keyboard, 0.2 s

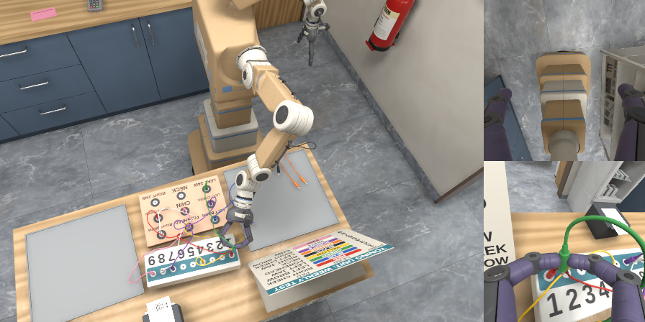R 8 1152 289, -21 51 -83, -95 -30 5, 5, tips 0 -11 129, 0 10 130. L 327 1122 1188, 0 100 0, 27 0 -96, 126, tips 0 75 146, 0 -74 147. Base. Camera 1310, 3 88 48, 100 -3 0

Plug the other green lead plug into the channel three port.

R> a43 f7 s16 k11 l8 x5
